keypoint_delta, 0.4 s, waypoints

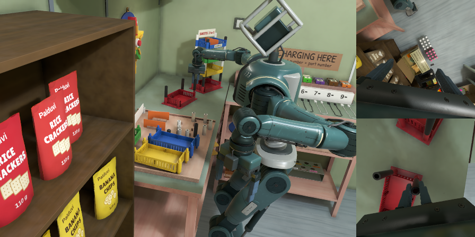R 159 633 1968, 0 99 17, 100 0 -4, 19. L 198 536 710, -1 100 0, 64 1 -77, 110. Base. Camera 1580, 3 42 91, 100 -7 0

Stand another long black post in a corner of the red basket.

R500509500512500500489500501 L500500500 B500500500
